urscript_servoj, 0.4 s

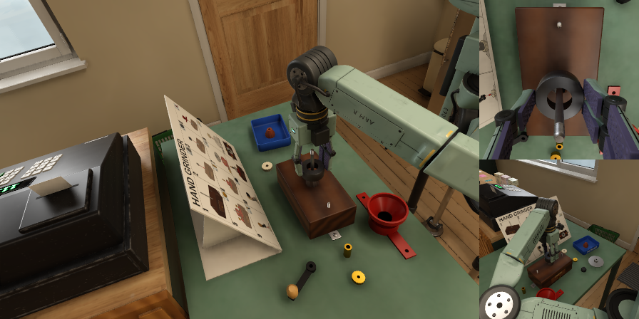R joints -41 109 66 111 63 104 24, 609 -133 144, 0 0 -100, -98 19 0, 54. Torso joints 557. Base. Camera 915 273 672, -23 -69 -69, -87 46 -17
servoj([-0.7167, 1.8995, 1.1501, 1.9315, 1.1038, 1.8186, 0.4177])
rq_move(140)
set_torso([0.557])
set_base([0.000, 0.000, 0.0000])

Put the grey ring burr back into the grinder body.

servoj([-0.7215, 1.8785, 1.1746, 1.9601, 1.1285, 1.7957, 0.4109])
rq_move(160)
